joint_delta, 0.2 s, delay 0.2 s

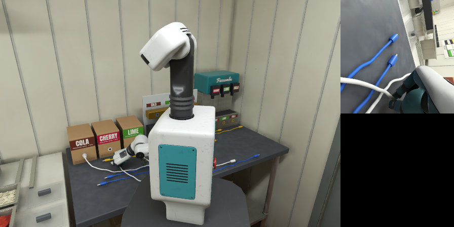R joints -19 49 108 33 -35 -33, 418 -449 25, 37 -43 -82, 75 66 -1, 0, tips 16 39 126, 16 54 126, 6 44 68, -10 41 60, -22 40 55. Torso joints 390. Base. Camera -86 541 753, 19 -92 -35, -98 -20 0

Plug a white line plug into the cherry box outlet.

R495571561490466593513t500488499i499513499m500500506r500498504l501499504 B500500500
